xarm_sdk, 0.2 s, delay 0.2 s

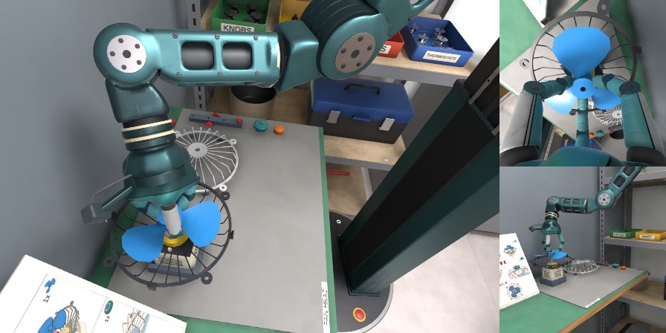R 515 196 163, 0 0 -100, 38 -93 0, 33, tips 0 -25 152, 22 13 152, -21 12 153. Base. Camera 418 427 578, -6 -63 -77, -100 0 8
arm.set_servo_cartesian([515.0, 196.3, 163.5, -179.9, -0.2, 22.1])
arm.set_gripper_position(188)
arm.move_thumb(0.0, -24.6, 152.1)
arm.move_index(22.1, 12.8, 151.9)
arm.move_middle(-20.6, 11.9, 152.5)
base.move(0.0, 0.0, 0.0)

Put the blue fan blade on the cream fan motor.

arm.set_servo_cartesian([515.1, 196.3, 158.7, -179.9, -0.3, 22.2])
arm.set_gripper_position(100)
arm.move_thumb(0.0, -14.3, 148.0)
arm.move_index(10.0, 4.7, 145.9)
arm.move_middle(-7.5, 2.8, 146.4)
base.move(-0.2, 0.0, 0.0)
